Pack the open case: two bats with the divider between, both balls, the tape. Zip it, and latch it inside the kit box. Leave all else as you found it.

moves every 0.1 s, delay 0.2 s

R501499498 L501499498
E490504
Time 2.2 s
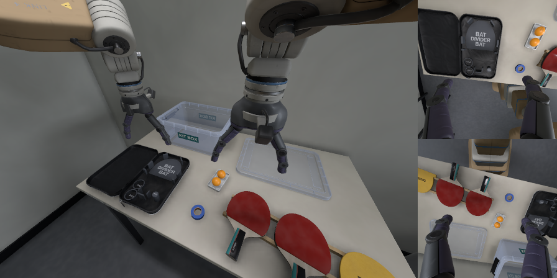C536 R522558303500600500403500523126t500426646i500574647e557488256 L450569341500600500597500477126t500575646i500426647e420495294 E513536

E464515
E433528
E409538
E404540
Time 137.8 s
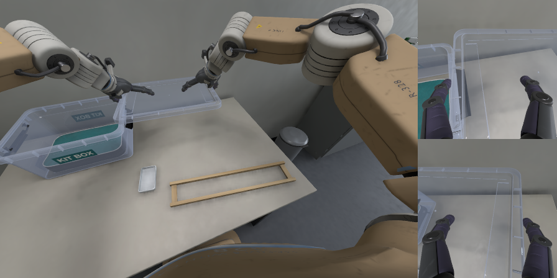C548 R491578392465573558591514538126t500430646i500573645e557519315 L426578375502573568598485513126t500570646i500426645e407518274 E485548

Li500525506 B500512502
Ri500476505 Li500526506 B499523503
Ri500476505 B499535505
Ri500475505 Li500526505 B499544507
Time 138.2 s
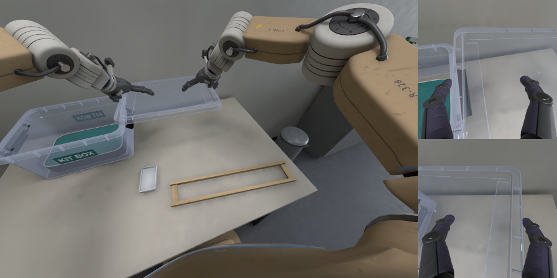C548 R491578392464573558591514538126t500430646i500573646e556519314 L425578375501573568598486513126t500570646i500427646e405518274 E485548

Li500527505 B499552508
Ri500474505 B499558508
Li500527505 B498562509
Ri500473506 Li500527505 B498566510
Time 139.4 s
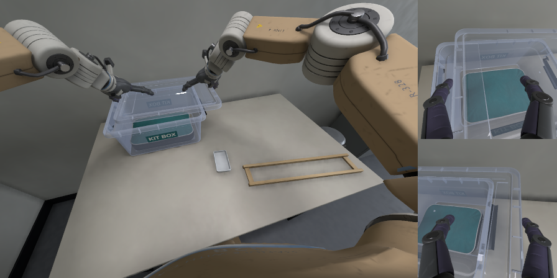C548 R492578393465573558592513538125t500430646i500572646e557519315 L425578375502573568598485513125t500570646i500428646e406518274 E485548

Ri500470505 B500511501
hold
Li500531505
hold
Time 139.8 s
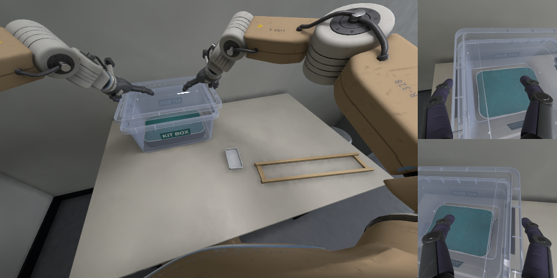C548 R492578393465573558592514538125t500430646i500571646e559519315 L426578375502573569598485513125t500570646i500428646e408518275 E485548

Ri500469505
Li500531505
Li500532505
hold
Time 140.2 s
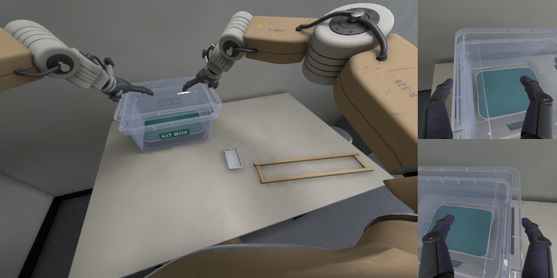C548 R492578393465573558592514538125t500430646i500571646e558519315 L425578375501573568598485514125t500570646i500429646e407518274 E485548

Ri500468505
Li500532505
hold
R493501495500498502500 L507500499i500533505
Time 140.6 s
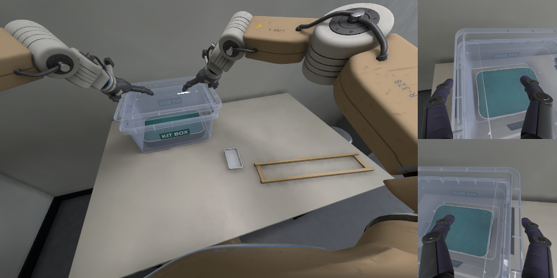C548 R492578393465573558592514538125t500430646i500571646e557519315 L425578375501573568598485514125t500570646i500429646e407518274 E485548

R492506496i500467505 L506504499500502500500
R491509496499498503500 L505506499
R490510496 L505507499500502500500
R491509496 L506507499
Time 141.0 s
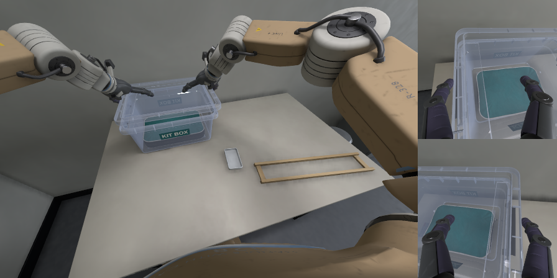C548 R491581393464573558591515538125t500430646i500571646e558521315 L424580375501573568598486514124t500570646i500429646e407519274 E485548

R493510495500498503500 L507507499500502500500i500533505
R493507494i500466505 L507505498
R492503492 L506501496501501500500
R490501490 L505500494i500533505
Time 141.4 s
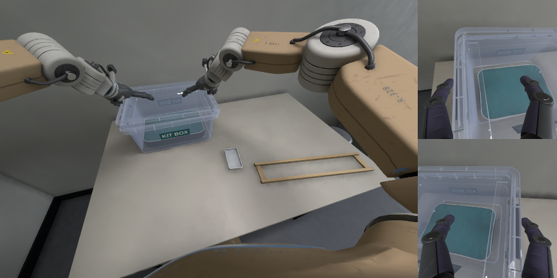C548 R490586393463573558591517538125t500430646i500571646e558524316 L424584374500574568598488513124t500570646i500430646e406521275 E485548

R490500490i500466505 L505499494
R490498491 L505498495i500533505
R490498491i500465505 L505498495
R490498491500498501500 L505501496500502498500
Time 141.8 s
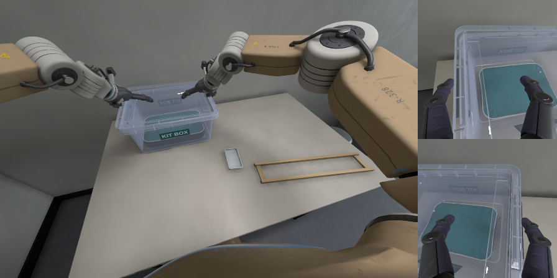C548 R489587391463573558591517538125t500430646i500571646e558524316 L422585373499573568598489514123t500570646i500431647e404521274 E485548

R491499492500498500500 L505504497501502497500
R491500494500498500500i500464505 L506505499501502497500
R492501495500498500500t500498500i500466506 L507505500501502497500t500502500i500529505
R495500496500498500500t500496500i500468507 L506503499t500504500i500527506
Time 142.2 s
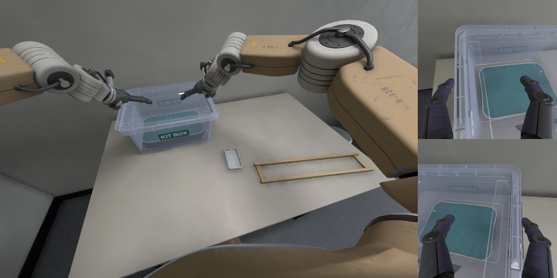C548 R489588390464573558591515538125t500430646i500571646e557524316 L421587372500573568598487514123t500570646i500431647e402522273 E485548

R498499497i500468508 L502500497i500526506
R502498498 L497499496500501498500i500525506
R506499499i500471506 L493499496i500523505
R508499500i500475505 L491499496i500518504
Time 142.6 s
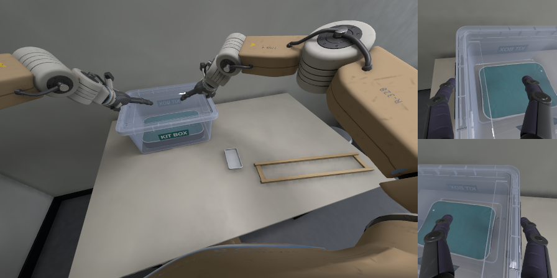C548 R490588391465573559591513538124t500426646i500567649e558524317 L420588372502573568598486513122t500574646i500436650e400523273 E485548

R510499501i500481503 L490499495i500511503
R507500500i500488502 L492499496i500504501
R503499499i500495501 L496499497i500497499
Ri500502500 Li500484496
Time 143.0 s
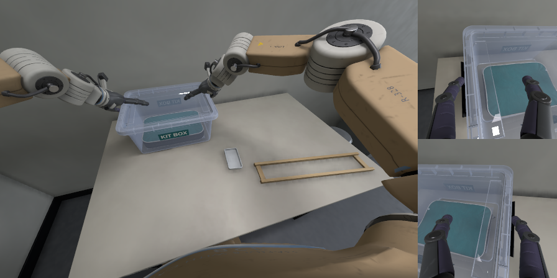C548 R494588392464573558591514539110t500426646i500552653e562524317 L416588370503573568598484512109t500574646i500449653e397523271 E485548

Ri500506499 Li500480494
Rt500502500i500511497 Lt500498500i500486495
R509494501t500506500i500516495 L493493497t500492500i500500496
R520488505499500501500t500507500i500515495 L484487495501500500500t500491500i500501498
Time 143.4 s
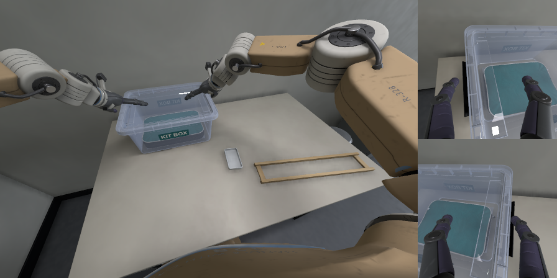C548 R494588391463573558591514539114t500426646i500557652e562524317 L416588370503573568598484512125t500574646i500432648e397523271 E485548

R525486507497501508500t500507500i500511496 L479486494502500494500t500493500i500503499
R524488506495502516500t500507501i500496500 L478488494504499484500t500498501i500502501
R522492506491503525500t500501500i500502499 L479491495506497474500t500490502i500517503
R520494506489504533500t500501500i500497499 L481494495507496466500t500499500i500501500
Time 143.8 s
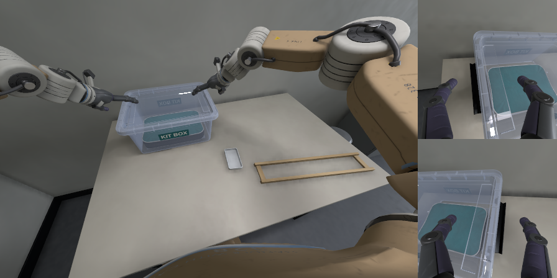C548 R503583394456570555589527537118t500435646i500570648e574524317 L408583369511570571595473512113t500565646i500435647e388523265 E485548

R520496506488505537500i500499498 L481496495508496462500t500491501i500517501
R520496505487505538500i500497499 L480496495508496461500t500505499i500494498
R519497505487505539500i500496500 L481497495508495461500t500503499
R519498505487505540500t500508501i500485503 L481498494508495459500i500490498
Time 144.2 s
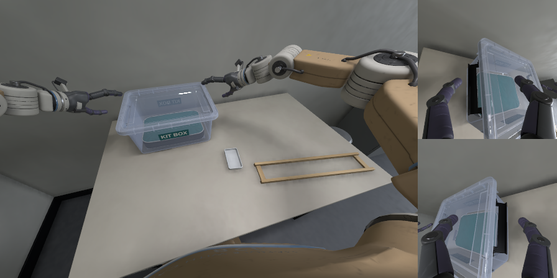C548 R510581397428550548565573522113t500436647i500566647e592537315 L400581367538549579567427513095t500558648i500447648e376537255 E485548

R517500504488505539500t500499500i500499500 L484500495509496460500
R514503503488505538500t500505501i500489502 L487503496509496461500
R510515502491503528500t500496499i500505498 L491515496507496471500
R506527500496502514500 L496527497503498485500
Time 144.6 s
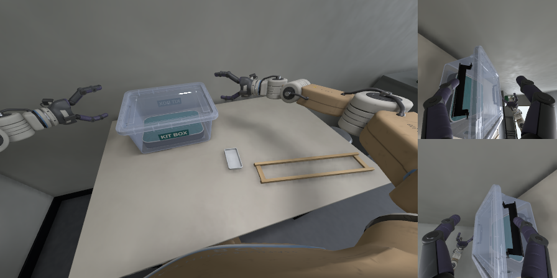C548 R517580400414513549515599502104t500439647i500559648e597557311 L393580366551512585515401505109t500563646i500438647e375556250 E485548

R498533498499501505500 L503533500
R490532496 L511532502
R482523493i500501500 L519523503
R475511491 L526511505
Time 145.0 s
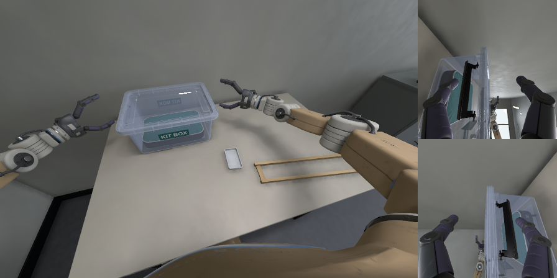C548 R517593400413504550503600498110t500436646i500563646e589569310 L393593366550504586502400503109t500563646i500437647e383568254 E485548

R471501490 L530501506
R469499489 L533499506
R478495492 L524494504
R492490496 L510490500
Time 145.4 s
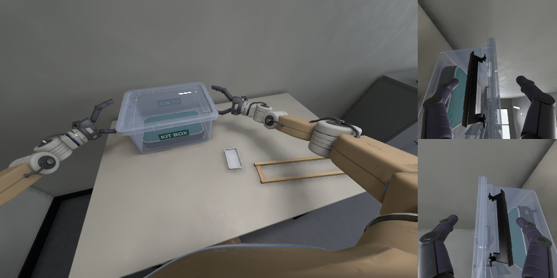C548 R505597397413504550503600498110t500436646i500563647e585571310 L405596370550503586502400503109t500563646i500437647e386571255 E485548

R502487498 L499487497
R506486500 L495486497
R509487501 L492487496
R512488501 L490487496
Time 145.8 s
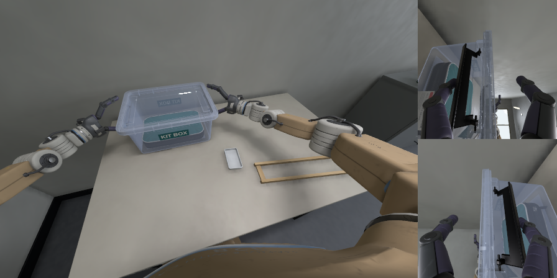C548 R504592396413504550503600497113t500436646i500566646e587569310 L406592370550504587502400503113t500563646i500434646e383569254 E485548

R514487502i500495501 L488487495i500504501
R513487502i500495501 L487487494
R512485502i500496501 L489486495
R510483501i500499500 L491483496i500501500
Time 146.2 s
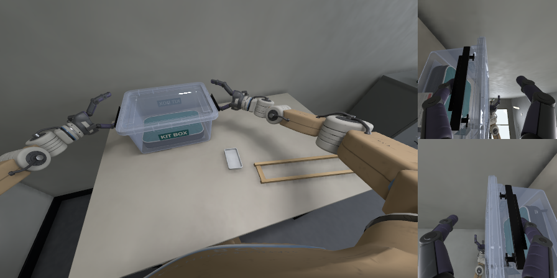C548 R509588398413504550503600498110t500436646i500563646e591567310 L401588368550503586502400503110t500563646i500437646e380566252 E485548

R506481500 L496481497
R501479498i500501500 L500479498
R498482497 L504482499i500499500
R495484497 L506484500501500500500
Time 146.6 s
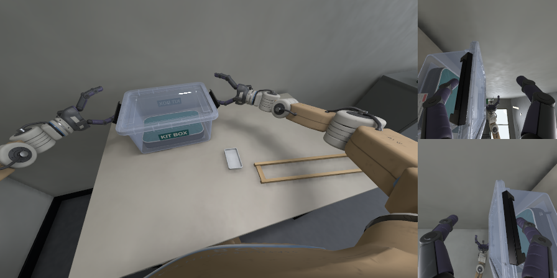C548 R511580398413504550503600498110t500436646i500563646e594563310 L399580368550504586502400503109t500563646i500437646e377562251 E485548

R491491497 L509490501
R488496495 L513496502
R486498494 L515499502i500501500
R484498493 L517498502i500503501
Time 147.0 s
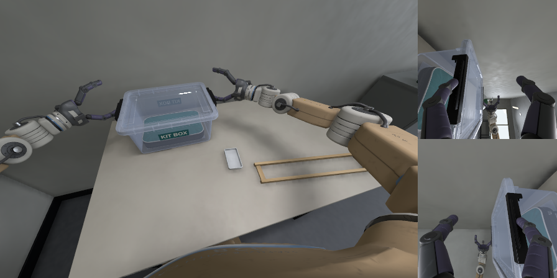C548 R508577398414504550503600498111t500436646i500564646e594561311 L402577369550503587502400502112t500563646i500435646e377560251 E485548

R481499492i500498501 L521499503
R478500491 L523500504i500505502
R478501491i500496502 L523501504i500506503
Ri500494503 L522501503
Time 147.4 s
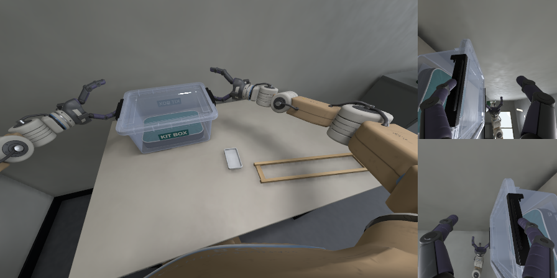C548 R506576398415507553508600500114t500436646i500567645e594560312 L403576370547506588507400503114t500563646i500433645e376559251 E485548

Li500508504
Ri500493503
Li500509504
R485502493i500492504 L517501502i500509504
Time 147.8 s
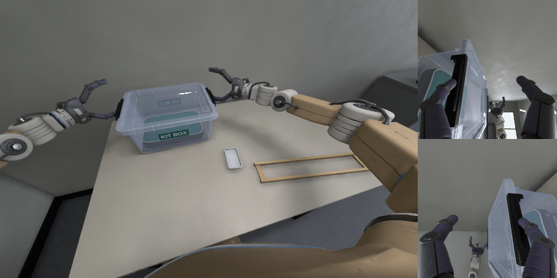C548 R506576398415509553510599500113t500436646i500566645e594559312 L403576370547508588509401504113t500563646i500434645e376558252 E485548

R490503494 L511502500i500510504
R495502496i500492504 L506502499
R500501497 L501501498
R505500499 L496500497i500507502
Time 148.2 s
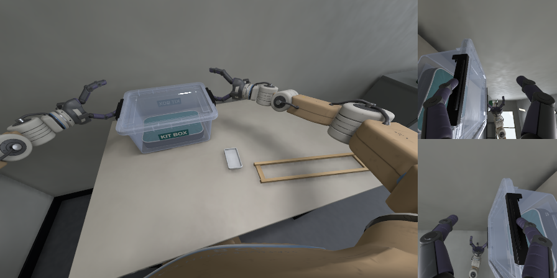C548 R507577398414508551509600499109t500436646i500562647e594559312 L402577369549507587507400504109t500563646i500438647e376559251 E485548

R510500501 L491500496
R517500502i500500499 L485499493i500503500
R521499501t500498500i500508498 L481498490t500503500i500494499
R523496492t500490500i500516498 L484496482t500510500i500483498
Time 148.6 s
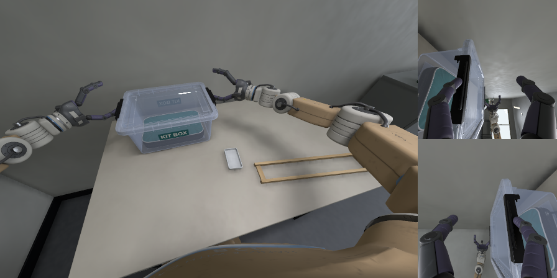C548 R511578398413505550504600498105t500436646i500558649e595561310 L399578368550504586502400503103t500563646i500444649e376560250 E485548

R522492480t500491500 L491492472t500509500
R522488470t500493500 L497489463t500507500i500489498
R520486465 L500487459t500503500
R520487463 L501486458
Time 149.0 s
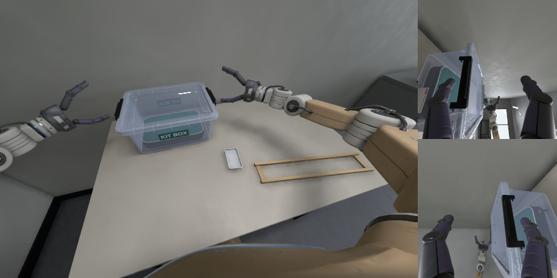C548 R522575390414504550503600498126t500426646i500574647e607560305 L394575355550503587502400503126t500574646i500427647e369559239 E485548

R520487463 L502486458
R514490473 L502490470
R505494488 L501495487
hold
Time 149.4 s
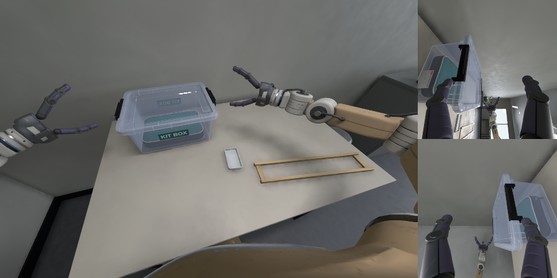C548 R528571378414504550503600498126t500426646i500574647e620556296 L394570341549503587502400502126t500575646i500426647e363555224 E485548

hold
hold
L501498498
hold
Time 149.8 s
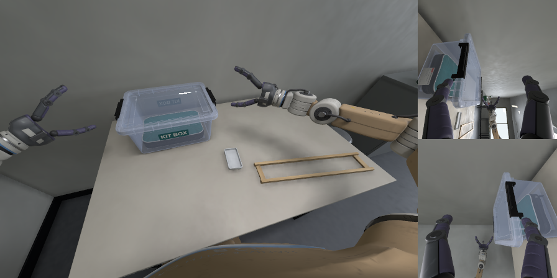C548 R528570377413504550503600498126t500426646i500574647e621556295 L394570341550503587502400502126t500575646i500426647e363554223 E485548

L501499498
hold
L501498499
R501499499
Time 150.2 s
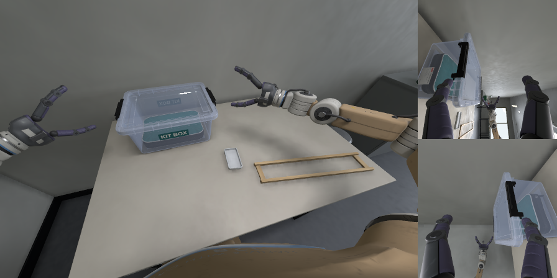C548 R528570377413504550503600498126t500426646i500574647e621556295 L394571341550503586502400502126t500575646i500426647e363554223 E485548

hold
hold
hold
hold
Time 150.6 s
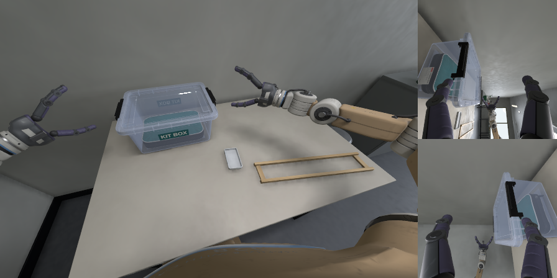C548 R529571377413504550503600498126t500426646i500574647e621556295 L394570341550503586502400502126t500575646i500426647e363554223 E485548

done
